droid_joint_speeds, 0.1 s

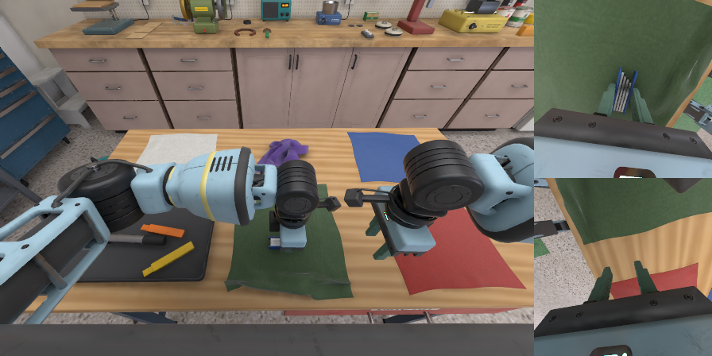R joints 99 57 -80 135 84 -94 -12, 349 -226 950, 0 -1 -100, 100 -1 0, 40. L joints 95 6 -89 100 73 -92 2, 384 -51 881, 0 -1 -100, -100 1 0, 27. Torso joints 446. Base. Head 0 49. Camera 169 0 1357, 66 0 -75, 0 -100 0

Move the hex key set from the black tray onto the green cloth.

[0.00, 0.00, 0.00, 0.00, 0.00, 0.00, 0.00, 0.64, 0.00, 0.00, 0.00, 0.00, 0.00, 0.00, 0.00, 0.64, 0.000, 0.000, 0.000, 0.00, 0.00, 0.00]
